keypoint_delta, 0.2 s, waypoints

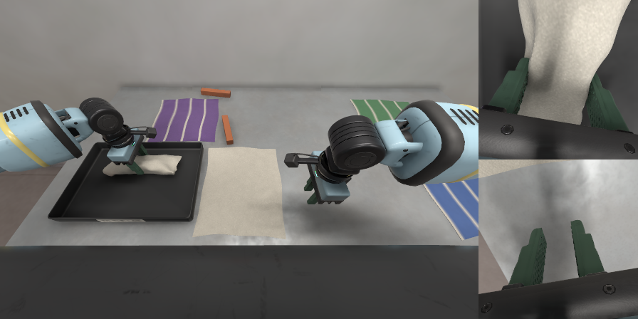R 193 422 182, 0 100 -1, 0 1 100, 27. L -335 482 319, 0 100 0, 0 0 -100, 54. Base. Head 0 55. Camera 1311, 0 82 57, 100 0 0

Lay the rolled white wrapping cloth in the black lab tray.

R500500500 L500502500500499510500500491 B500500500 E500500
